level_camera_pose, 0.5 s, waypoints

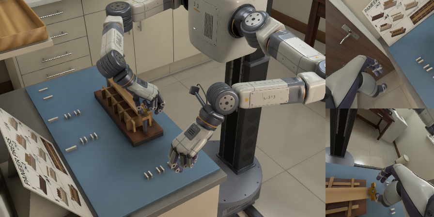R -77 806 1056, 0 100 0, 100 0 2, 35, tips 9 25 123, 24 75 125, 6 75 125, -10 40 66, -21 39 59. L 37 783 771, 0 100 0, 86 0 51, 28, tips 15 -25 124, 24 -68 125, 6 -69 125, -10 -40 66, -21 -39 60. Base. Camera 1758, -2 60 80, 100 3 0
R481702514500600500600500502035t500500500i500500500m500500500r500500500l500500500 L509696443500600500586500551028t500500500i500500500m500500500r500500500l500500500 B500500500

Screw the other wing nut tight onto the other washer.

R485702520500600500600500502045t507490502i500499500r500501500 Lt500500501m500501499r500501499l500501499 B500499500
